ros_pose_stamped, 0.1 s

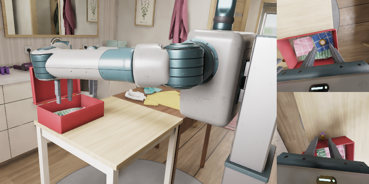R 808 -119 103, -1 1 -100, -95 31 1, 43. L 735 140 145, 0 0 -100, 1 100 0, 54. Base. Camera -161 769 534, 55 -78 -30, -80 -59 7
right_pose: {position: {x: 0.8079, y: -0.1187, z: 0.1029}, orientation: {x: 0.586, y: -0.810, z: -0.005, w: 0.001}}
right_gripper: {position: 0.0427}
left_pose: {position: {x: 0.7346, y: 0.1400, z: 0.1452}, orientation: {x: 0.005, y: 1.000, z: 0.001, w: 0.002}}
left_gripper: {position: 0.0541}
base: {forward: 0.0000, left: 0.0000, turn_left: 0.000}

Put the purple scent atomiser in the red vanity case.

right_pose: {position: {x: 0.8092, y: -0.1184, z: 0.1002}, orientation: {x: 0.585, y: -0.811, z: -0.002, w: 0.000}}
left_pose: {position: {x: 0.7345, y: 0.1397, z: 0.1454}, orientation: {x: 0.005, y: 1.000, z: 0.001, w: 0.002}}
base: {forward: -0.0001, left: 0.0000, turn_left: 0.000}
